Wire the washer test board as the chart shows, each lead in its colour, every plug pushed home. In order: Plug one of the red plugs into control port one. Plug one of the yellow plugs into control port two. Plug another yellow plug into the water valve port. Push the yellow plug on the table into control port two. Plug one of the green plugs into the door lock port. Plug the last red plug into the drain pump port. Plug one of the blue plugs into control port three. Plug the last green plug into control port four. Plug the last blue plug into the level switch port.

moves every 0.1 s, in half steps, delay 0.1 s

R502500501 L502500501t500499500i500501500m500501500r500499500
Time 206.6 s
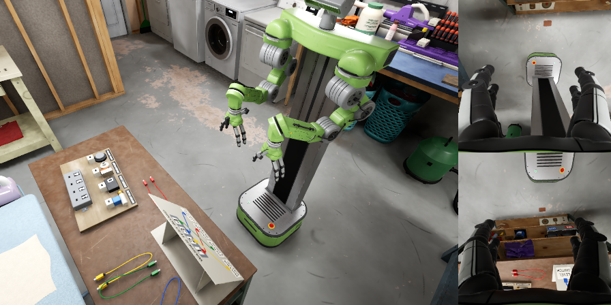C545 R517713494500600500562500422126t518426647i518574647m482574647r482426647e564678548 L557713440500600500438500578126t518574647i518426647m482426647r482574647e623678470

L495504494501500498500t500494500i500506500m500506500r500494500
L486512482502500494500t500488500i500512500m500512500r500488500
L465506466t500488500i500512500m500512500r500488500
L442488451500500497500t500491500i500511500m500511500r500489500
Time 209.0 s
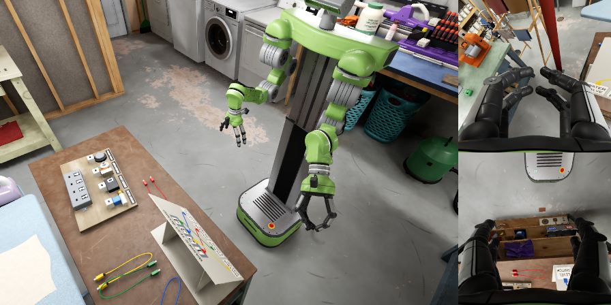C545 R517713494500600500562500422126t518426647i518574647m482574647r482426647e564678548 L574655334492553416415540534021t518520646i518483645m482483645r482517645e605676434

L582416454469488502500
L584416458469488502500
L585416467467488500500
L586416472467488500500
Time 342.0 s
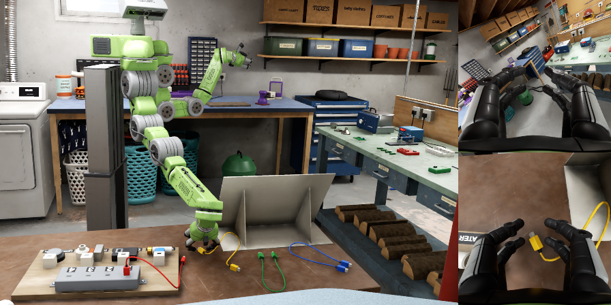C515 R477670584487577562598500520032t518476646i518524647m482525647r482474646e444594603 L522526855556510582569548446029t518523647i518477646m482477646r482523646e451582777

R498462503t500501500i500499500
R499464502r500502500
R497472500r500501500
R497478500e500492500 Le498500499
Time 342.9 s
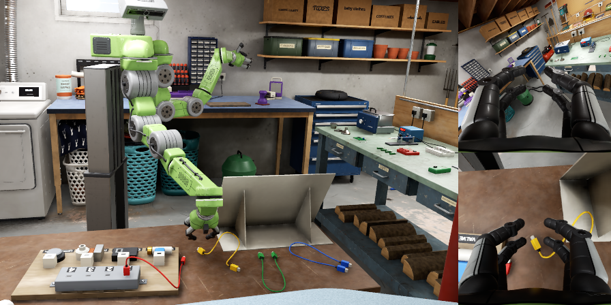C515 R477661584487577563598500520031t518477646i518523647m482523646r482477646e443589604 L522526856557510582569548446029t518523647i518477646m482477646r482523646e451582777

R482498491494498508500
R465496480488496519500
R443496465481494528500
R427496453473490537500
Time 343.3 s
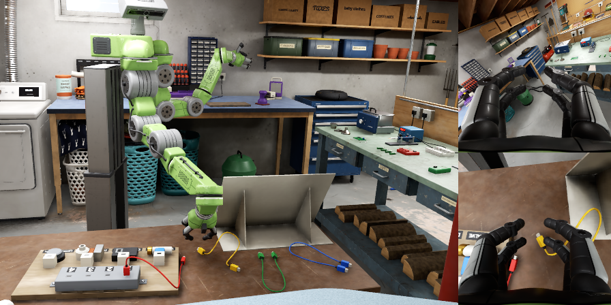C515 R472661580479579557597511522031t518477646i518523647m482523646r482477646e443588605 L522526856557510582569548446029t518523647i518477646m482477646r482523646e451582777

R427488440467482542500
R442478429461472543500
R472470422458462538500
R505468422458456528500e535508517
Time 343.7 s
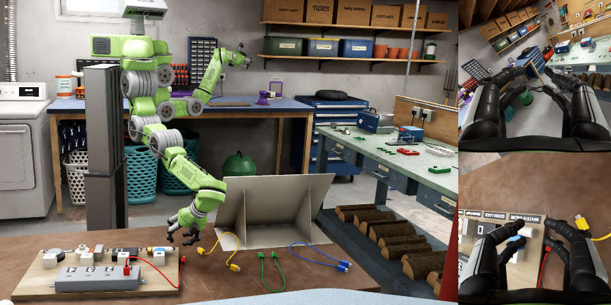C515 R457658565448580531585545529030t518477646i518523647m482523646r482477646e446591606 L522526856557510582569548446029t518523647i518477646m482477646r482523646e451582777

R549466431462448516500
R583468440469440507500e546514526 Le498500499
R607476462478440496500
R620482480486444489500
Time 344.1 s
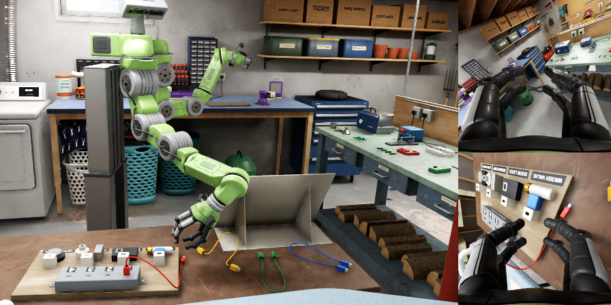C515 R470652550437577488566561545030t518477646i518523647m482523646r482477646e455592610 L522527856557510582569548446029t518523647i518477646m482477646r482523646e451582776

R624490501494448485500
R622498517502450481500
R619504533507454478500
R617508546513458474500
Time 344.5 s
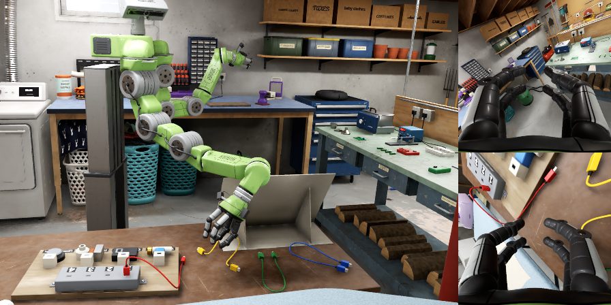C515 R497650550454582466552555565030t518477646i518523647m482523646r482477646e462592616 L522526856557510582569548446029t518523647i518477646m482477646r482523646e451582777

R611514559517464472500
R604516569522468472500
R596516578528474471500
R587514584531478471500
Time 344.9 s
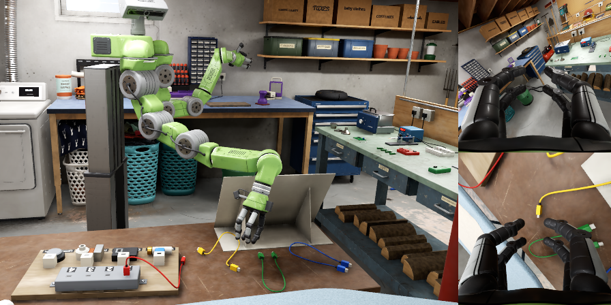C515 R523655566482594472541533585030t518477646i518523647m482523646r482477646e467591620 L522526856557510582569548446029t518523647i518477646m482477646r482523646e451582777

R574510584532484472500
R558506579531490476500
R540502562525494481500e503494502 Le508504503
R527500544520496485500
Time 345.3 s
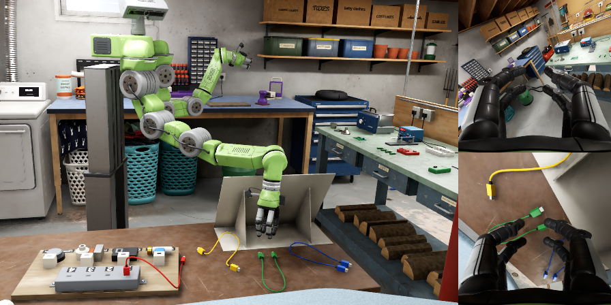C515 R536657581498599490537510592030t518477646i518523647m482523646r482477646e468590622 L522526856557510582569548446029t518523647i518477646m482477646r482523646e451582777

R514500524512498491500
hold
hold
hold
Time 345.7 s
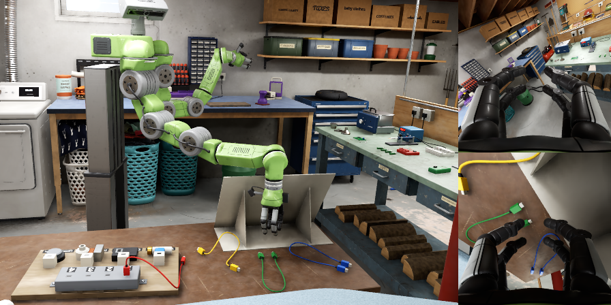C515 R539657585503600496536502593030t518477646i518523647m482523646r482477646e468590622 L522526856557510582569548446029t518523647i518477646m482477646r482523646e451583777

B500501495
B498503482
B497506464
B496508449
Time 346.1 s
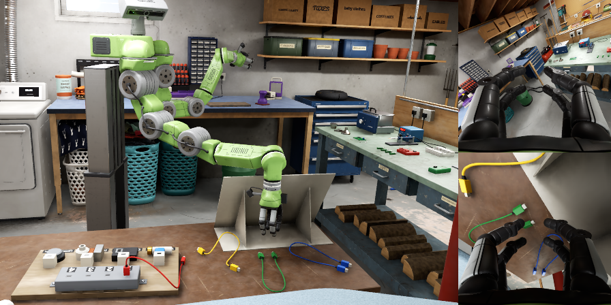C515 R535657581503600496539502592030t518477646i518523647m482523646r482477646e463590619 L528527852560510580567548444029t518523647i518477646m482477646r482523646e455583775

B495509441
B495509441
B496509449
B497506462
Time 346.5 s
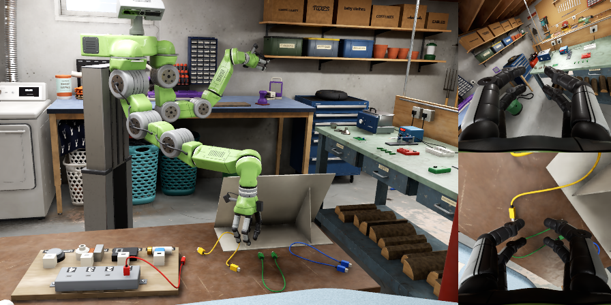C515 R510657562502600496555502584030t518477646i518523647m482523646r482477646e446590612 L549526831572510568557548433029t518523647i518477646m482477646r482523646e465583768

B498503480
hold
hold
hold
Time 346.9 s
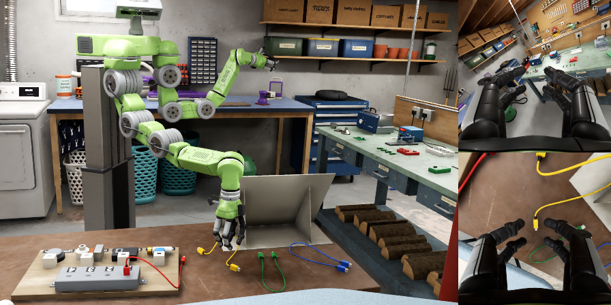C515 R502657558502600496559502581030t518477646i518523647m482523646r482477646e443590611 L556526824576510565553548430029t518523647i518477646m482477646r482523646e467583766

hold
hold
R497504501e503504499 L496506500e503506499
R497518501e503518499 L497520501e503520499
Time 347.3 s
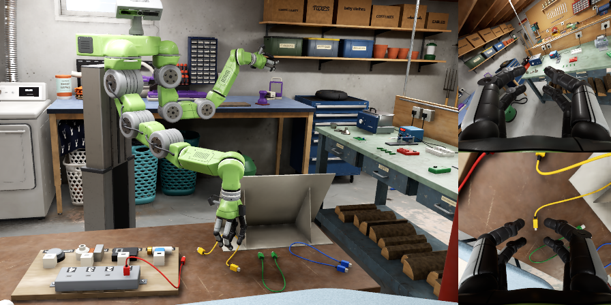C515 R502657558502600496559502581030t518477646i518523647m482523646r482477646e443590611 L556526824576510565553548430029t518523647i518477646m482477646r482523646e467583766

R497532501e503532499 L499532502e503532499
R500534500e503536499 L500534500e503534499
R500526500e503528499 L498524499e503528499
R497510501 L496510500
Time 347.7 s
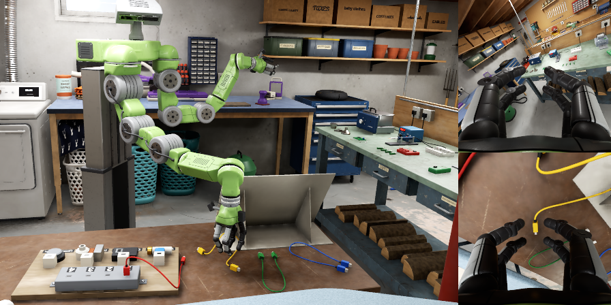C515 R503664558502600496559502581030t518477646i518523647m482523646r482477646e443597611 L556533824576510565553548430029t518523647i518477646m482477646r482523646e467590766

hold
hold
hold
hold
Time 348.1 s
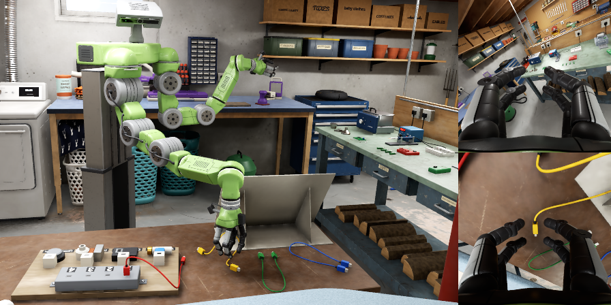C515 R502664558502600496559502581030t518477646i518523647m482523646r482477646e443597611 L555534824576510565553548430029t518523647i518477646m482477646r482523646e467590766

R500510500t500503500i500497500m500497500r500503500
R500520500501498498500t500504499i500494499m500495499r500505499
R497528501t500514495i500480493m500480493r500520493
R497532501501498498500t500501500i500499500m500499500r500501500
